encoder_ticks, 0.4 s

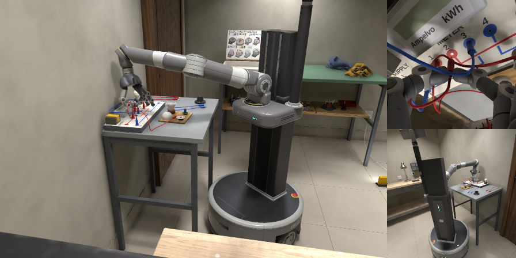R joints 6 70 -82 61 26 131 64, 610 -365 883, -1 21 -98, -100 -4 0, 4, tips 0 -16 159, 30 97 176, 0 11 161, -30 95 176. Torso joints 608. Base. Camera 1254 1045 1396, -54 -74 -39, -80 59 -1
2120,2848,1115,2737,2339,3543,2780,4,0,-16,159,30,97,176,0,11,161,-30,95,176,608,0,0,2048

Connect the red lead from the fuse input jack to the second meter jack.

2115,2848,1114,2752,2349,3534,2777,0,0,-1,149,30,97,176,0,-11,145,-30,95,176,608,0,0,2048
